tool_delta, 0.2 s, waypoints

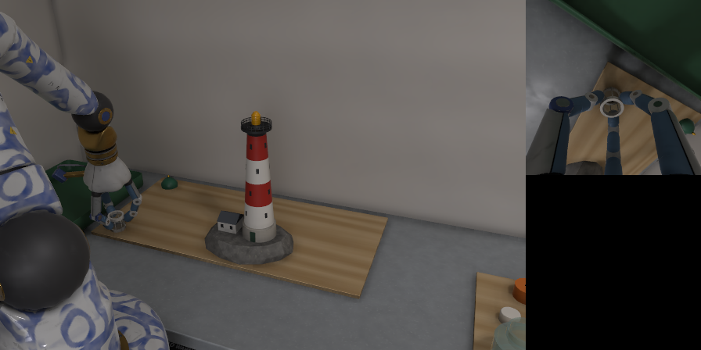R -324 533 905, -2 99 16, 39 -14 91, 27, tips 0 -24 146, 17 9 146, -19 11 147. Base. Camera 571, -1 44 90, 100 2 0

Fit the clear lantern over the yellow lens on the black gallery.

R500500500500500500484t500520490i476487485m523486485 B500500500
